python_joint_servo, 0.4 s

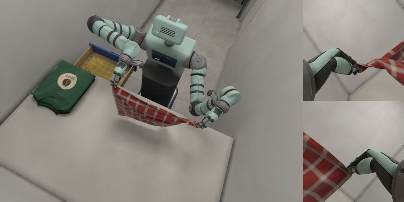R joints 137 67 -82 113 73 -93 112, 601 -100 1207, 71 -1 -70, 70 0 71, 0, tips 12 38 105, 18 41 105, 4 38 104. L joints 82 33 37 104 84 -132 46, 598 336 1190, 62 -30 -73, -74 8 -67, 0, tips 16 -39 103, 18 -45 106, 4 -30 101. Torso joints 134. Base. Camera 937 171 1898, -44 -11 -89, -42 90 10
right.servo_j([2.393, 1.161, -1.436, 1.973, 1.280, -1.619, 1.956])
right.gripper.move(0.000)
right.move_thumb(0.012, 0.038, 0.105)
right.move_index(0.018, 0.041, 0.105)
right.move_middle(0.004, 0.038, 0.104)
left.servo_j([1.432, 0.573, 0.639, 1.823, 1.472, -2.302, 0.801])
left.gripper.move(0.000)
left.move_thumb(0.016, -0.039, 0.103)
left.move_index(0.018, -0.045, 0.106)
left.move_middle(0.004, -0.030, 0.101)
torso.move(0.134)
base.move(0.000, 0.000, 0.000)

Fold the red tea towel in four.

right.servo_j([2.481, 1.127, -1.400, 1.804, 1.377, -1.639, 1.828])
right.move_thumb(0.018, 0.075, 0.080)
right.move_index(0.014, 0.016, 0.090)
right.move_middle(0.004, 0.027, 0.097)
left.servo_j([1.409, 0.481, 0.535, 1.896, 1.516, -2.343, 0.825])
left.move_thumb(0.019, -0.070, 0.082)
left.move_index(0.014, -0.016, 0.090)
left.move_middle(0.005, -0.026, 0.097)
